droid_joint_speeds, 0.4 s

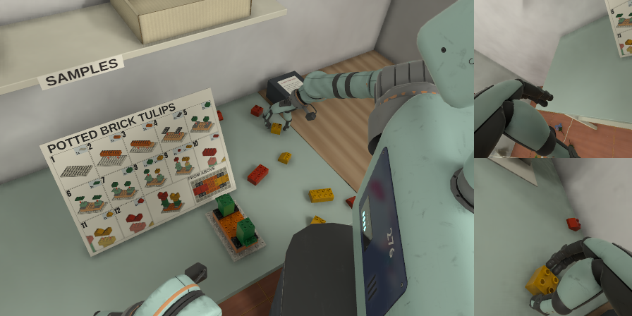R joints -26 56 6 65 120 -36 -52, 201 -653 782, 0 0 -100, 100 -9 0, 41, tips 13 13 105, 20 66 105, 5 66 106. L joints 71 57 -74 136 78 -108 130, 386 122 1053, 0 0 -100, -100 0 0, 81, tips 13 10 103, 18 -89 104, 3 -90 105. Torso joints 349. Base. Camera 226 253 1630, 7 -66 -75, -99 -16 4

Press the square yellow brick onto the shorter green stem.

[0.03, -0.03, 0.00, -0.05, 0.01, -0.03, -0.03, 0.67, 0.000, 0.009, 0.000, 0.000, -0.012, 0.000, 0.000, -0.017, 0.000, 0.00, 0.00, 0.00, 0.00, 0.00, 0.00, 0.00, 0.00, 0.000, 0.000, 0.000, 0.000, 0.000, 0.000, 0.000, 0.000, 0.000, 0.000, 0.000, 0.000, 0.000]
